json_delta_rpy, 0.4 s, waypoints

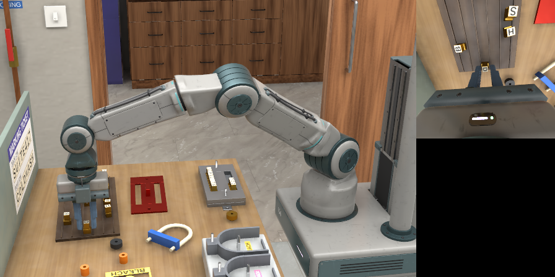R 689 125 37, 0 -1 -100, -100 -4 0, 21. Base. Camera 578 1313 737, -13 -91 -39, -99 14 0

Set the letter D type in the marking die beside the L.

{"arm": {"position": {"x": 0.0, "y": 0.4, "z": 5.9}, "rotation": {"roll": 0.0, "pitch": 0.0, "yaw": 0.2}, "grip": 0.00}}
